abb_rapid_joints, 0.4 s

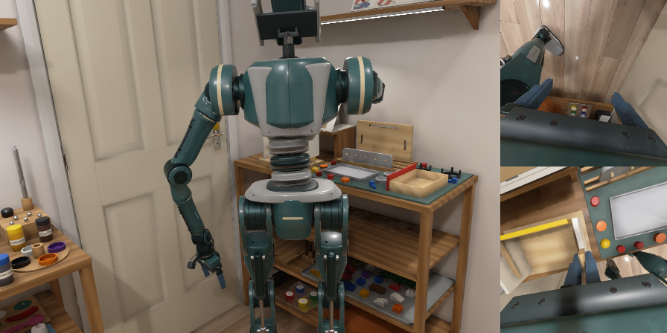R joints 80 19 -80 86 -105 98 111, 498 -65 1033, 6 -8 -100, -71 -70 1, 9. L joints -10 35 -55 52 -130 10 148, 130 327 514, 14 -14 -98, 72 70 0, 110. Torso joints 491. Base. Camera -1256 -23 1387, 95 12 -28, 11 -99 -6
T_ROB_R: MoveAbsJ [79.5,19.4,-80.2,86.4,-105.4,98.0,110.6], vmax, fine, tool0;
T_ROB_R: g_MoveTo 8.8;
T_ROB_L: MoveAbsJ [-9.6,35.0,-54.6,52.4,-130.1,10.2,147.6], vmax, fine, tool0;
T_ROB_L: g_MoveTo 110.0;
Set_torso [490.6];
Set_base [0.0,0.0,0.0];

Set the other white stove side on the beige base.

T_ROB_R: MoveAbsJ [79.5,18.9,-80.2,85.2,-105.4,97.8,109.7], vmax, fine, tool0;
T_ROB_R: g_MoveTo 0.0;
T_ROB_L: MoveAbsJ [-9.6,35.0,-54.6,52.3,-130.0,10.2,147.6], vmax, fine, tool0;
Set_base [0.1,0.2,0.0];
